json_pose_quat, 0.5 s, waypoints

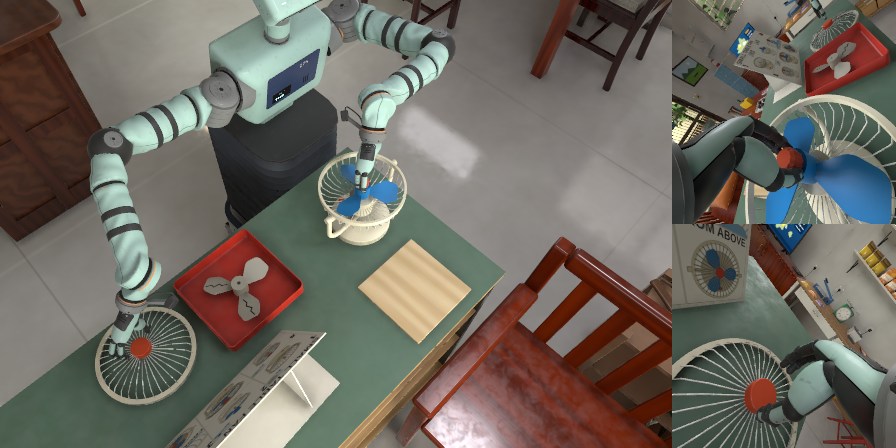R 414 -738 98, 0 0 -100, 22 -98 0, 58, tips 12 4 105, 18 74 106, 3 75 106. L 489 -91 180, 1 2 -100, -58 81 1, 23, tips 13 -21 104, 18 -57 106, 4 -57 105. Base. Camera 1000 -687 1230, -38 37 -85, 69 72 1
{"right": {"position": [0.414, -0.738, 0.098], "rotation": [0.001, 0.994, 0.110, -0.001], "gripper": 0.058, "thumb": [0.012, 0.004, 0.105], "index": [0.018, 0.074, 0.106], "middle": [0.003, 0.075, 0.106]}, "left": {"position": [0.489, -0.091, 0.180], "rotation": [0.006, -0.304, 0.953, 0.006], "gripper": 0.023, "thumb": [0.013, -0.021, 0.104], "index": [0.018, -0.057, 0.106], "middle": [0.004, -0.057, 0.105]}, "base": [0.000, 0.000, 0.000]}

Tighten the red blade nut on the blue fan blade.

{"right": {"position": [0.413, -0.737, 0.098], "gripper": 0.059}, "left": {"position": [0.489, -0.089, 0.180], "rotation": [-0.001, 0.230, 0.973, 0.004], "gripper": 0.009, "thumb": [0.014, -0.031, 0.101], "index": [0.017, -0.047, 0.103], "middle": [0.003, -0.054, 0.104]}, "base": [0.000, 0.000, 0.001]}
